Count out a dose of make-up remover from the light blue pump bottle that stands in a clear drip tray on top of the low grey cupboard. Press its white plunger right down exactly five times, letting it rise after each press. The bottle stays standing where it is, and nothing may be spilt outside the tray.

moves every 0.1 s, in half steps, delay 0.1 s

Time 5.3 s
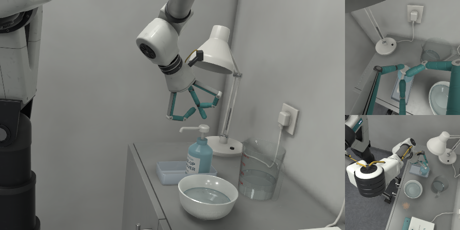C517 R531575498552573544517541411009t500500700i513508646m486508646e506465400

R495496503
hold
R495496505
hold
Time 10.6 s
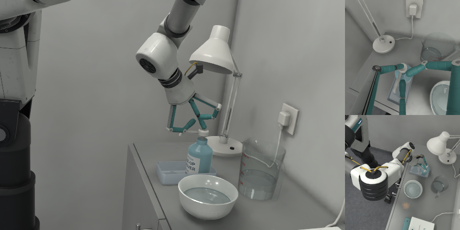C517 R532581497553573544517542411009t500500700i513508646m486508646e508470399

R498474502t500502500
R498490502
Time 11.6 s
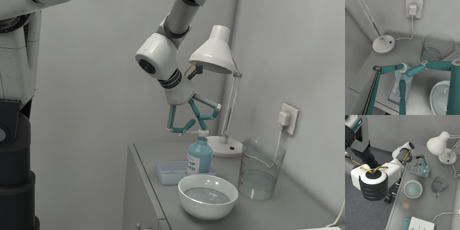C517 R532583497553572545518542411009t500499700i513508646m486508646e509472400

R497498504
R497482506t500502500
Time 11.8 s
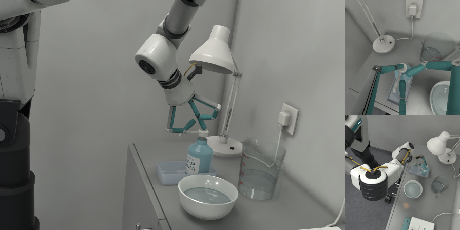C517 R532583497553572545518542411009t500498700i513508646m486508646e509472400

R497466506
R495464503t500502500e485466491
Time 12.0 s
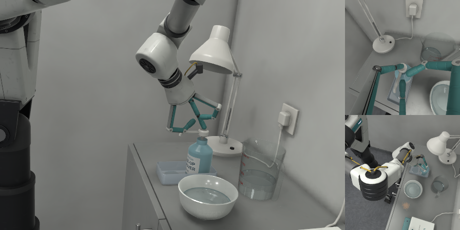C517 R532581497553573544517542411009t500500700i513508646m486508646e508470399

R495472503e489476492
R498490502e495488495
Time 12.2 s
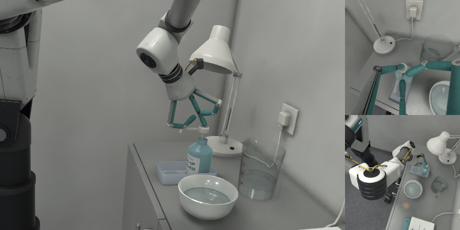C517 R532579497552573544517541411009t500501700i513508646m486508646e507467399

R498510502t500499500e504508499
R498530502e512526502
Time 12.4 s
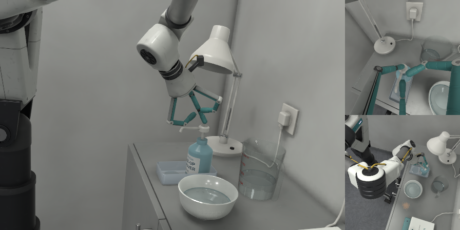C517 R532578497552573544517541411009t500501700i513508646m486508646e507467399

R498542502e515536505
R498542502
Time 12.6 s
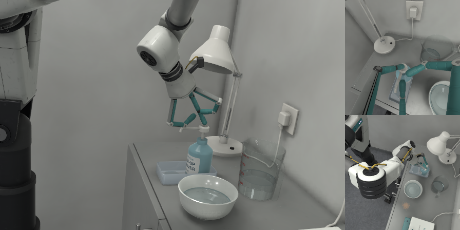C517 R532580497552573544517541411009t500500699i513508646m486508646e508470400

R496534501
R498526502
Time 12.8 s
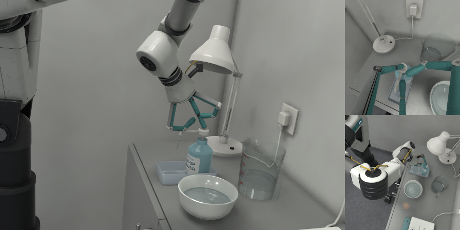C517 R532583497553572544518542411009t500500699i513508646m486508646e509472400

hold
hold
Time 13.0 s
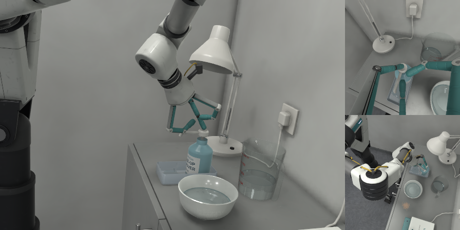C517 R532583497553572545518542411009t500499699i513508646m486508646e509472400

R497522504t500502501
hold
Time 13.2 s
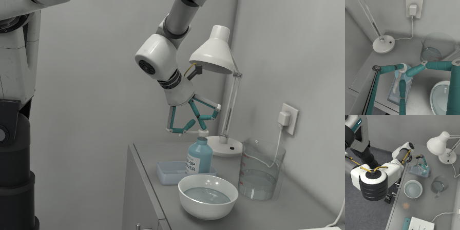C517 R532583497553572545518542411009t500498699i513508646m486508646e509473400

Rt500503501
R497520504
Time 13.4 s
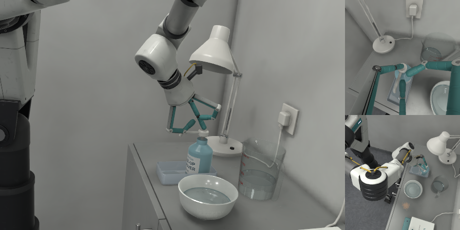C517 R532583497553572545518542411009t500499700i513508646m486508646e509473400

R497506504
R497488504t500503500
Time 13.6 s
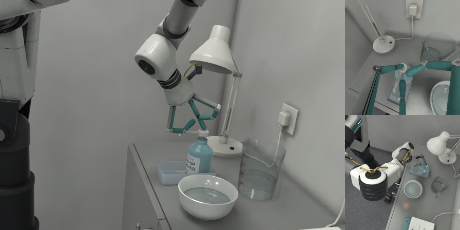C517 R532583497553572545518542411009t500499700i513508646m486508646e509472400

R497472504e487466494
R494456501e482458489
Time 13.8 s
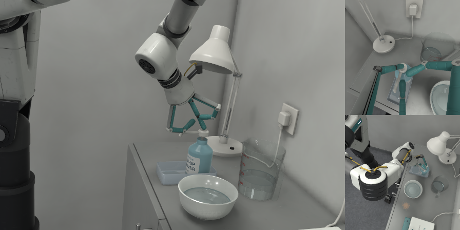C517 R532582497553572544518542411008t500500700i513508646m486508646e508470400

R480442486e474446475
R461432470e467442457
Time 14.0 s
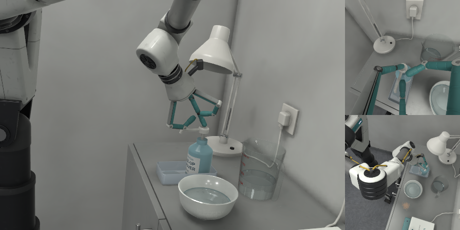C517 R532579497552573544517541411009t500501700i513508646m486508646e507467399

R440424452t500499500e460438442
R425426442e457440433
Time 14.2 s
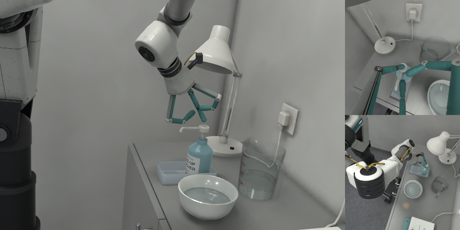C517 R529573495553573544517541411009t500502700i513508646m486508646e504461395

R422434437e455444433
R427442442e457450437
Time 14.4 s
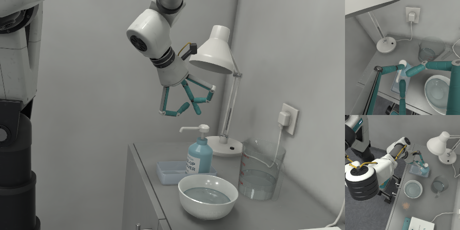C517 R523567490553573544517541411009t500501700i513508646m486508646e500457389

R439454454e463462448
R455466467e471472460
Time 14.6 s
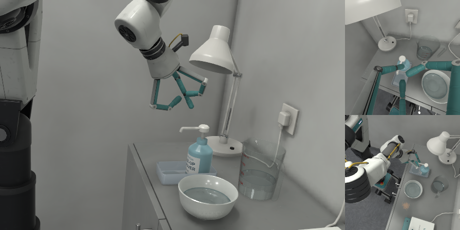C517 R517563485553573544518542411009t500501700i513508646m486508646e497453385

R473482481e480484474
R487492494
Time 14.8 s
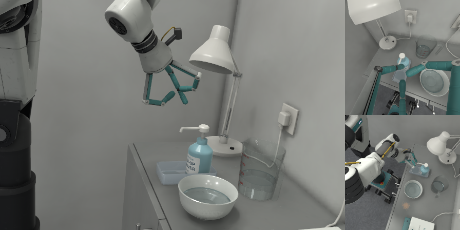C517 R514560482553573544518541411009t500501700i513508646m486508646e495451383

hold
hold
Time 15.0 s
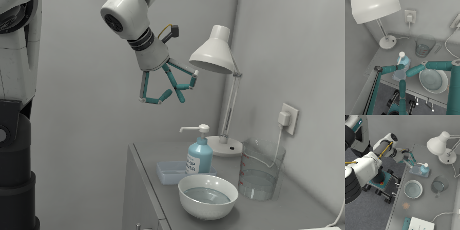C517 R513560481553573544517541411009t500501700i513508646m486508646e494451383

hold
Rt500495501i502501505m499501505
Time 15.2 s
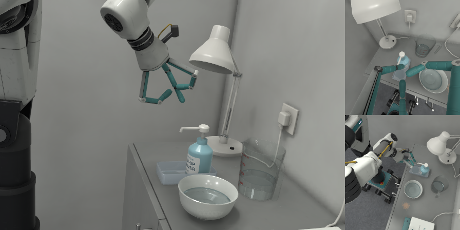C517 R513560481552573544517541411009t500501700i513508646m486508646e494451383

Rt500471507i513508528m487507528
Rt500439507i539522548m462522548
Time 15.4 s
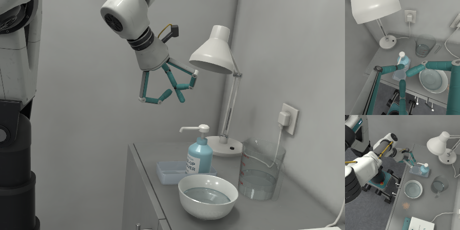C517 R513560481552573544517541411013t500497701i515509650m485509650e494451383

Rt500432502i555532543m445532543
Rt500437492i546526522m454527522
